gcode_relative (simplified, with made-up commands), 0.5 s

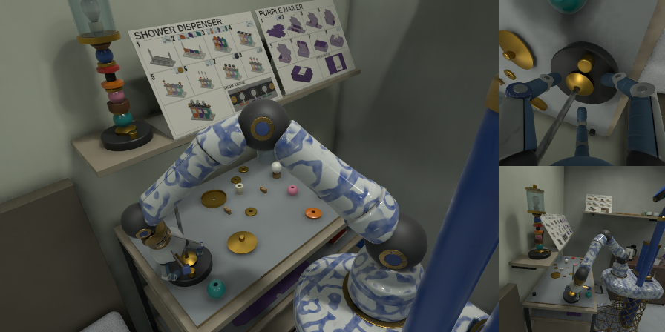R 485 258 68, 20 -36 -91, 55 81 -20, 70, tips 0 -43 147, 36 20 145, -39 23 147. Base. Camera -98 485 734, 65 -54 -54, -66 -75 -5

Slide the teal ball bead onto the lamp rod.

G91 G1 X-4.5 Y7.4 Z7.4 A0.0 B0.0 C0.0 S62.8
M100 (thumb) 0.0 5.1 -1.5
M100 (index) -5.3 -2.8 -1.0
M100 (middle) 5.3 -3.8 -0.9
